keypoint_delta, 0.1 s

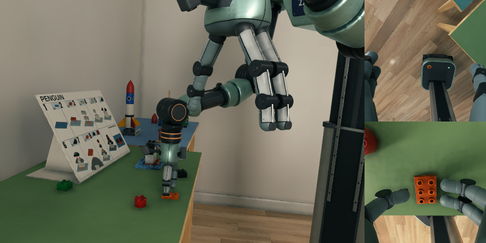R -22 332 830, 0 100 0, 7 0 100, 39, tips 0 -29 130, 12 27 131, -12 27 131. L 58 35 366, 0 100 0, -53 0 85, 126, tips 0 75 145, 12 -74 147, -12 -74 147. Base. Camera 349, 1 15 99, 100 -6 0

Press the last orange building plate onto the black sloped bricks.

R500513500500500504500500495t500500499i500500500m500500500 L500500500 B500500500
